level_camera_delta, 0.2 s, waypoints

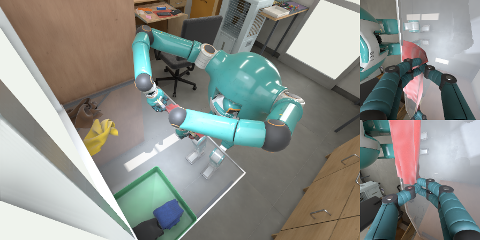R -10 677 617, 34 90 29, -69 44 -58, 0, tips 0 -6 144, 12 2 146, -12 2 146. L 124 676 463, 31 89 34, -68 46 -57, 0, tips 0 6 146, 12 -5 147, -12 -3 147. Base. Camera 1574, 9 78 62, 99 -12 0

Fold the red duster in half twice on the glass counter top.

R480510485499500501500t500520488i500483491m500485491 L480510484500500501501t500475486i500519491m500520490 B500500500
